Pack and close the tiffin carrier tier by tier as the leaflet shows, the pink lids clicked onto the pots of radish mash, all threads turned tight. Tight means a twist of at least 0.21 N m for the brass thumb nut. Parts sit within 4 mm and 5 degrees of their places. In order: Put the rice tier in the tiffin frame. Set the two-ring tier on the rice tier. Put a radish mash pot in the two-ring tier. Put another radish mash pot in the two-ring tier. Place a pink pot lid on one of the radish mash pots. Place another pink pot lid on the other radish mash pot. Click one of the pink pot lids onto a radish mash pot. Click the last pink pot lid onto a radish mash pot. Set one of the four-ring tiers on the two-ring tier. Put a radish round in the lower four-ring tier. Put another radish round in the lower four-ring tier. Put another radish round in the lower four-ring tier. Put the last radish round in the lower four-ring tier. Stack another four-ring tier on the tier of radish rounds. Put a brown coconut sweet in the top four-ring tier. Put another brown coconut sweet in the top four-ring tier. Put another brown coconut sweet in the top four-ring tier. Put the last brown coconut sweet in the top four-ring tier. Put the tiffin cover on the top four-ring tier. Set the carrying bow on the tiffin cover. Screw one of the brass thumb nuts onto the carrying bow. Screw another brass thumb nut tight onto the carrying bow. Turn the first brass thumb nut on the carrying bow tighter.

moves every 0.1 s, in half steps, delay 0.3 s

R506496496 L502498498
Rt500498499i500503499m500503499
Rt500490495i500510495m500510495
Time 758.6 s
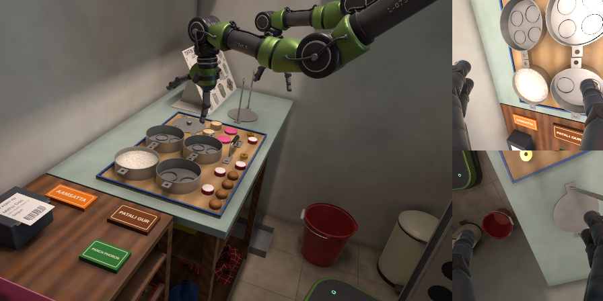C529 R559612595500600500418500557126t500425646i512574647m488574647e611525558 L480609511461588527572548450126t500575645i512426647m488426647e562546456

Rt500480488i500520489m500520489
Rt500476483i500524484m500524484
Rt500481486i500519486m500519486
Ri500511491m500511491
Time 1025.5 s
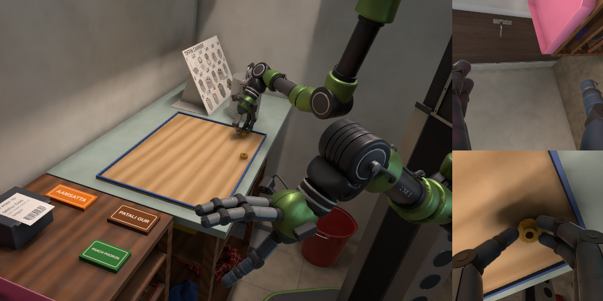C529 R533657573498600506569497573021t500481644i512519645m488520646e593594510 L508593342413534464531594513126t500575645i512426647m488426647e623596390

R472496498539482516500
R472498498539484518500
R472500500539486520500
R472502500539486522500
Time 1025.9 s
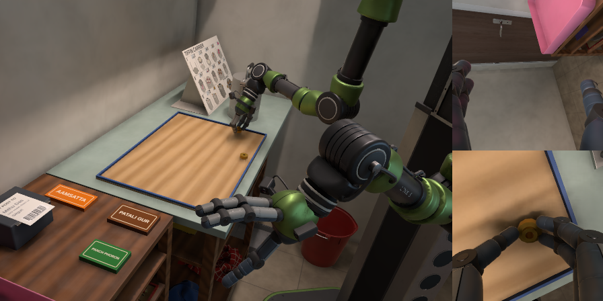C529 R528655573490596526562485577021t500481644i512519645m488520646e596595504 L508593342413534464531594513126t500575645i512426647m488426647e623596390

R472502500539488524500
R472502500538488526500
R472502500536490528500
R472502502536490528500
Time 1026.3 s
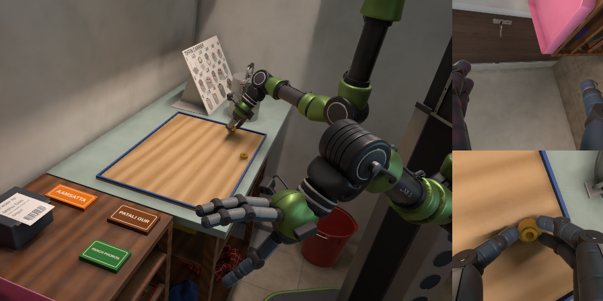C529 R523656573477586545558474578021t500481644i512518645m488520646e601596497 L508593342413534464531594513126t500575645i512426647m488426647e623596390

R472502500534492530500
R470502502532492534500
R470504502530494536500
R468506504528494536500
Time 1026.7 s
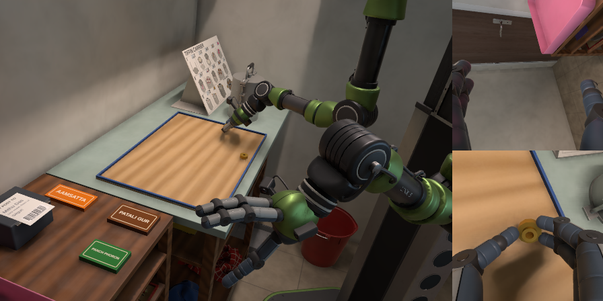C529 R517656574462570560558467575021t500481644i512518645m488520646e606595492 L508593342413534464531594513126t500575645i512426647m488426647e623596390

R468508504526496539500
R468510504522496539500
R470510504518498539500
R472510506516500537500
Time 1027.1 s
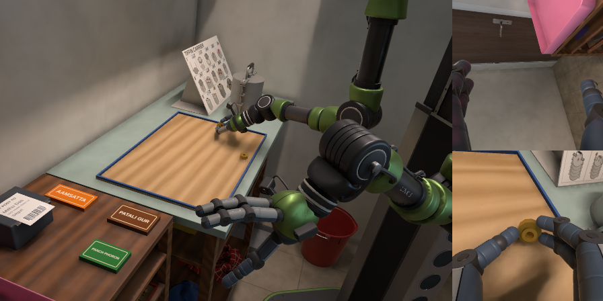C529 R511656575447550569561466571021t500481644i512518645m488520646e608595490 L508593342413534464531594513126t500575645i512426647m488426647e623596390

R480508505512500531500
R486504505509500521500
R492500502505500514500
hold
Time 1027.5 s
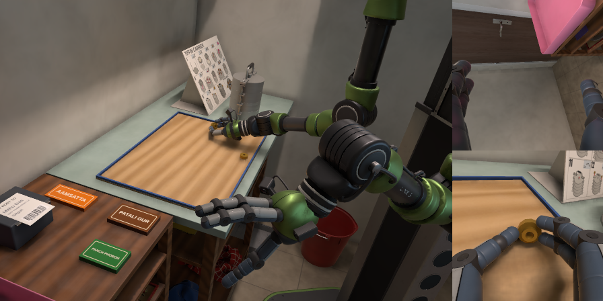C529 R505658575438529573567473569021t500481644i512518645m488520646e606595493 L508593342413534464531594513126t500575645i512426647m488426647e623596390

R500498500
hold
Rt500508497i500492497
hold
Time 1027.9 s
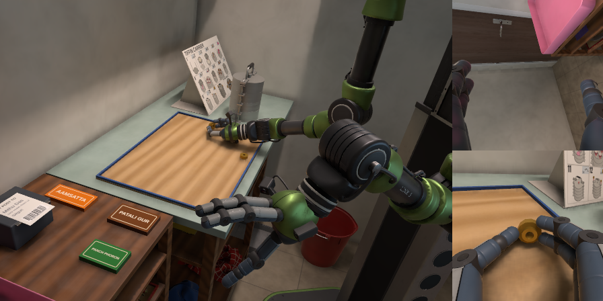C529 R504658576436522573570476568021t500481644i512518645m488520646e603595495 L508593342413534464531594513126t500575645i512426647m488426647e623596390

R502500500
R502506500
R502510500
R502512500
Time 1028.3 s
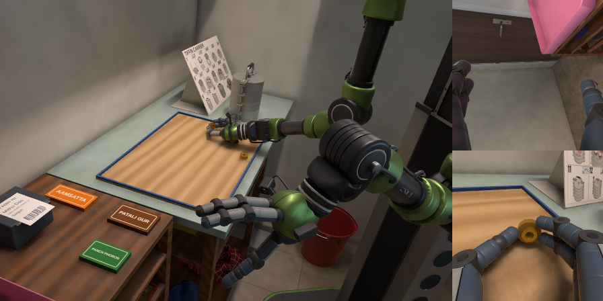C529 R504658576436522573570477568021t500481644i512518645m488519646e603595495 L508593342413534464531594513126t500575645i512426647m488426647e623596390

R502510500t500505499i500496499m500496499
Rt500501500i500499500m500499500
Rt500498500i500502500m500502500
Rt500497500i500503500m500503500
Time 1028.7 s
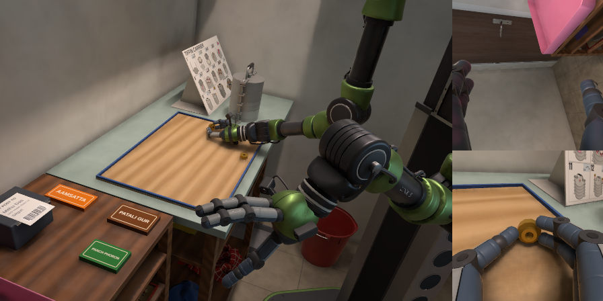C529 R504660576436522573569477568021t500481644i512518645m488519646e602596496 L508593342413534464531594513126t500575645i512426647m488426647e623596390

Rt500496500i500504500m500504500
hold
Rt500497500i500503500m500503500
Rt500498500i500503500
